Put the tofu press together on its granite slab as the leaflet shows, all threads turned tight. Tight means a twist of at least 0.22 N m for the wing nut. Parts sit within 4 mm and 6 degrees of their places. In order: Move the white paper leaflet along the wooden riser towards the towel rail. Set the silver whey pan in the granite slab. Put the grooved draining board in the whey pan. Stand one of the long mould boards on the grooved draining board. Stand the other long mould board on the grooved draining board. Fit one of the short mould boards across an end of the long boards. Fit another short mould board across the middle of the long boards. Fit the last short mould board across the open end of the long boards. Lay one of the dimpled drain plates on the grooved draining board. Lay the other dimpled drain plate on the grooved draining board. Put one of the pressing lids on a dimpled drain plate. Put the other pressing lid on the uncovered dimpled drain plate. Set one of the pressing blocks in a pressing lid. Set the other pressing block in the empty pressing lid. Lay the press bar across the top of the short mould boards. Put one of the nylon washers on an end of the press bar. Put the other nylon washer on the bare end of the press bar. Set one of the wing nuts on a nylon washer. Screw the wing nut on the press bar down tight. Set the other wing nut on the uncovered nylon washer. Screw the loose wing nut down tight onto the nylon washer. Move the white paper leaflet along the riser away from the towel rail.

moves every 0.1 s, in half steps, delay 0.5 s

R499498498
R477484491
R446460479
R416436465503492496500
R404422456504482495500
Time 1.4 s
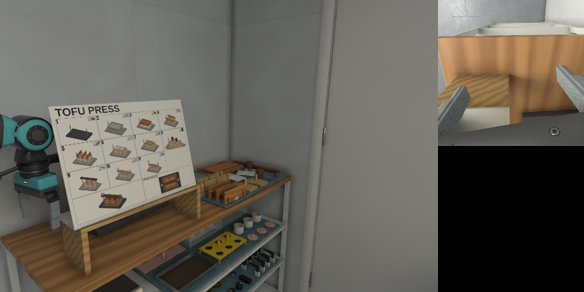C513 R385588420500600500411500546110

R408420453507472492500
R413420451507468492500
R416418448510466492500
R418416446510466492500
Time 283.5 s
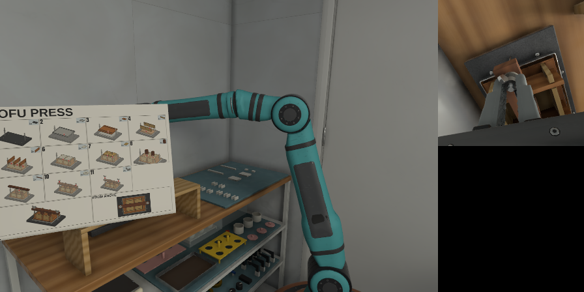C513 R428588524500600500560500420014

hold
hold
R503496500500500500514
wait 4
R503482500502504501500
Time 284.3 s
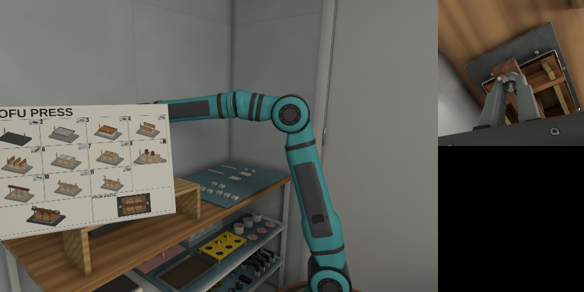C513 R428588524500600500559500419015

R503460500
R501424491
R499394477
R493380454497502500500
R490378431493504503500
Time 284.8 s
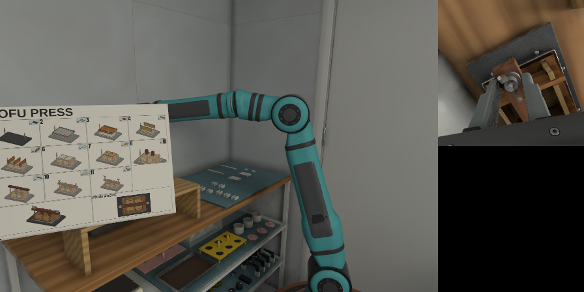C513 R428588524500600500559500419028

R487386415489506505500
R487390406485508507500
R489392400484510509500
R490394398483512508508
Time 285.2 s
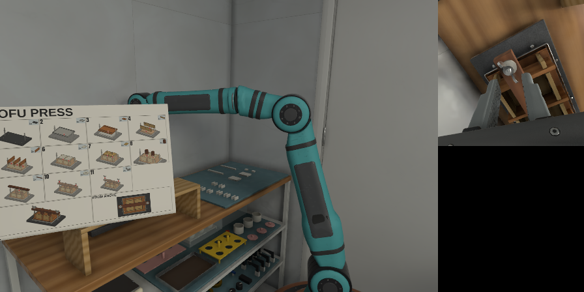C513 R428573521500600500558501418028

R490396397482512509500
R492398396482512509500
R492400395482512510500
R495400392484512511500
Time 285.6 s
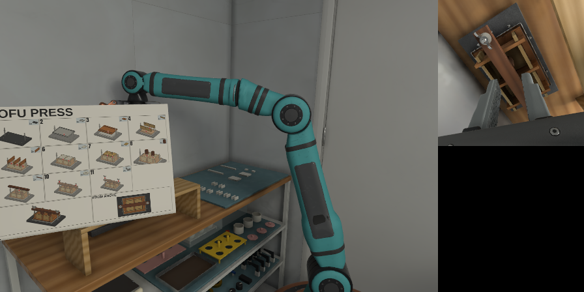C513 R425554506496600494554497416028

R495404388484510511500
R496408385484510511500
R496412380484510511500
R496420377484512511500
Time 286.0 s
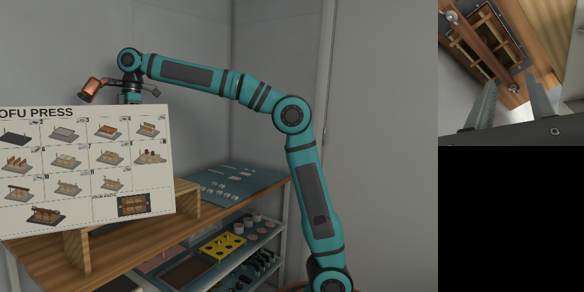C513 R423537488490598484548491413036

R496428373483512513500
R497436370483512513500
R494448366483510513500
R494464366484510511500
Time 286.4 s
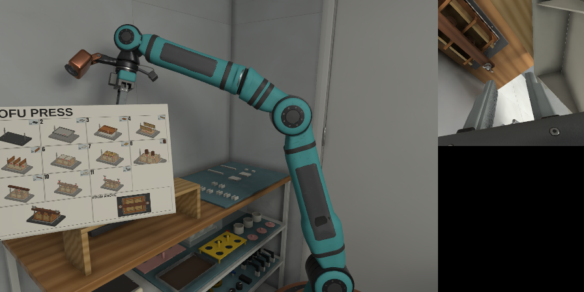C513 R422521469483596477543486411036

R496478397488508509500
R500490442
hold
hold
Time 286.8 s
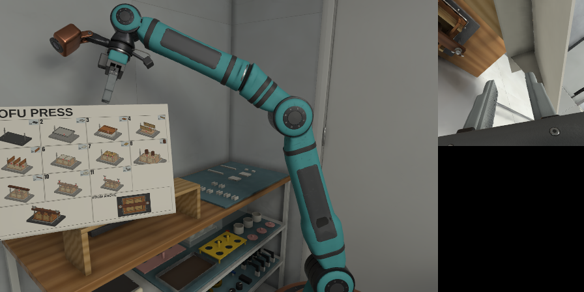C513 R420511447475592469538480410036

R492524490
R483550478
R477566472
R480562474
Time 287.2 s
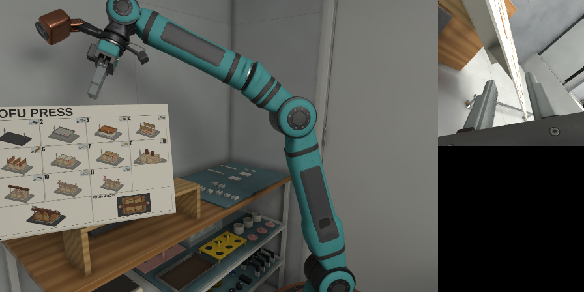C513 R419508434470589466536477409036

R488544481
R494530487
hold
R501506498
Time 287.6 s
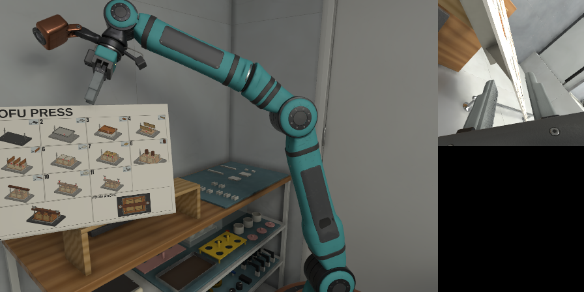C513 R417515431470589465536477409036

hold
R503498499500500500464
R503496499
hold
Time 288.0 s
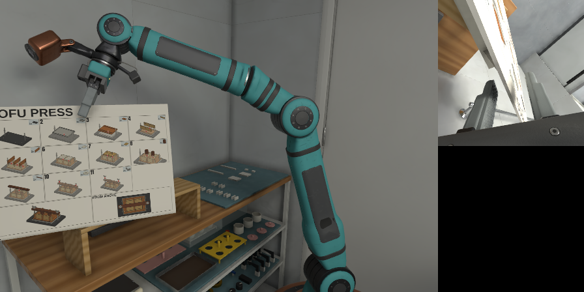C513 R414522429470589465536477410036

hold
hold
hold
hold
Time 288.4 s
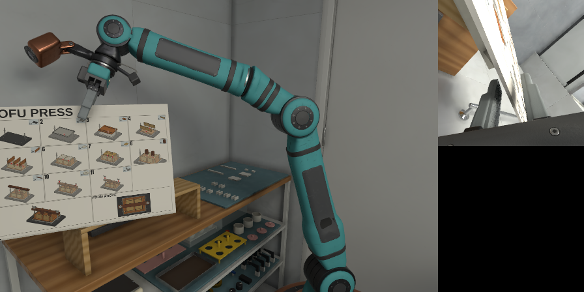C513 R414522429470589465536477410005

hold
hold
R504494500
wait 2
R504482500
R504470500
R511462509500496500500
R518462520499490502500
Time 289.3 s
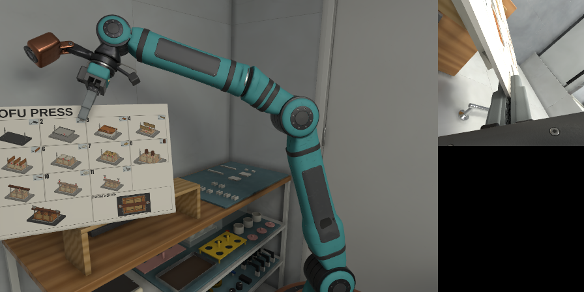C513 R414522429470589465536476410003

R530470539499480502500
R542480554499472502500
R546490564500468500500
R549496568500466500500
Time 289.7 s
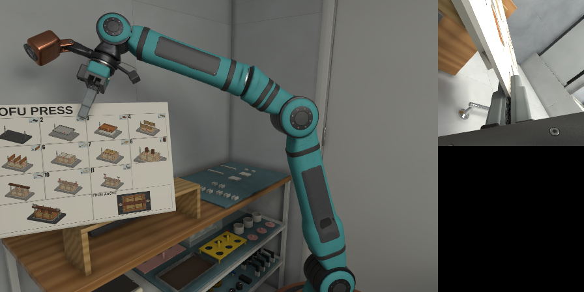C513 R414519429470589466536477409003

R548496568500466500500
R549496566500466500500
R549494567500466500500
R547498565500468500500
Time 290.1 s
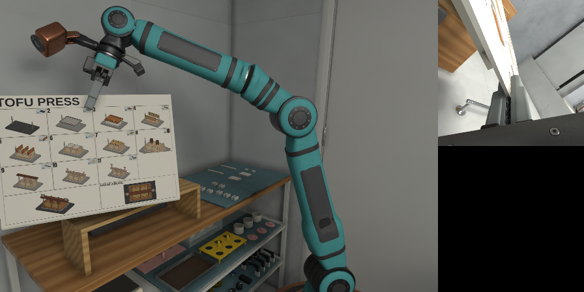C513 R419515435474589462547477415003

R540506555500472500500
R530514542499480498500
R520512523499488498500
hold
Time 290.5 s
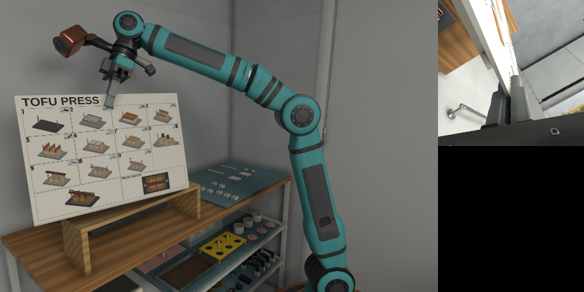C513 R427515447483589458563477426003

hold
hold
R503504498
R503510498
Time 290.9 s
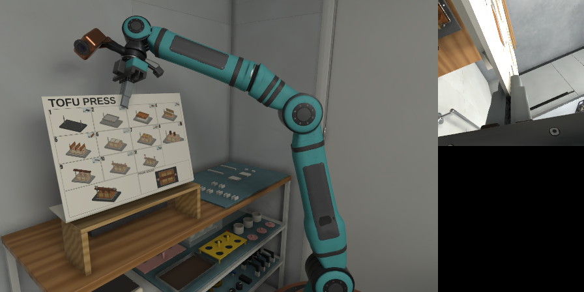C513 R433517456490589455574477437003

R503514498
R504512500
R503508501
R503504501
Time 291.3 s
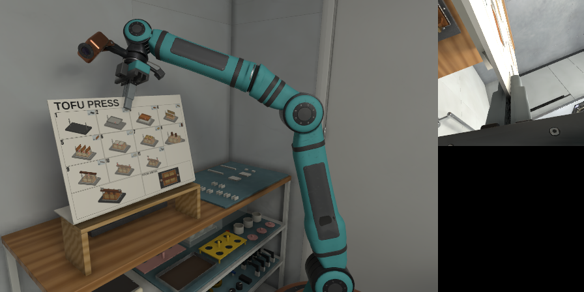C513 R433518457491589455575477438003

R503500501
hold
hold
hold
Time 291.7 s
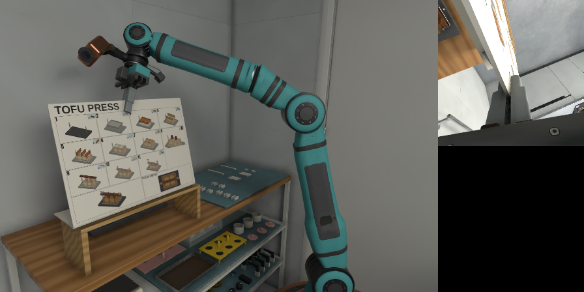C513 R433521456491589455575477438003

R504498500
R504500500
hold
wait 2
R502500499501500502533
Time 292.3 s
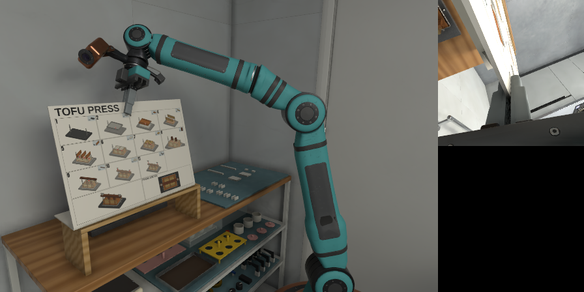C513 R433522456491589455575477438003

hold
hold
hold
R506476510
R512438528
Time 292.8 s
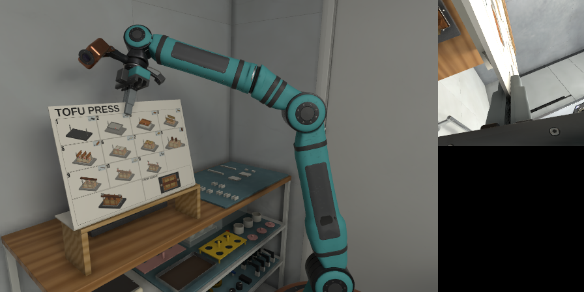C513 R433522456491589455575476438003

R517406536500500507500
R523394531500500523500
R528398516501500537500
R532400503501500546500
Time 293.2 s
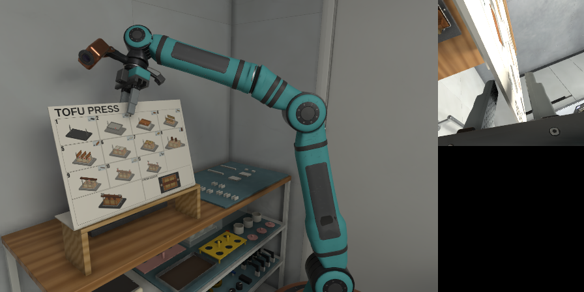C513 R433522456490589456575477438036

R527418499499500539500
R515450499500500525500
R507480501
hold
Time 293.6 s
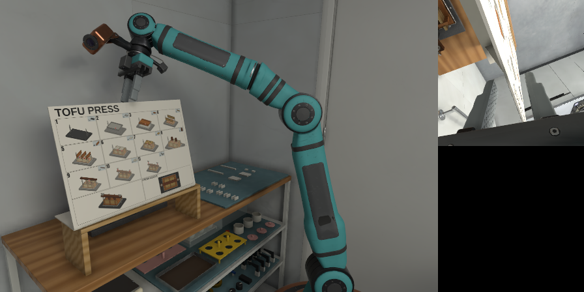C513 R435509462484588455576482438036

hold
hold
hold
hold
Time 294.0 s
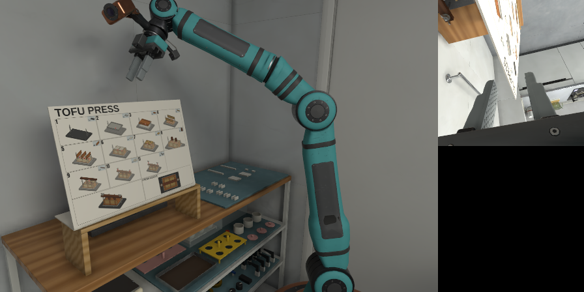C513 R439496462467583455578498438036

hold
hold
hold
hold
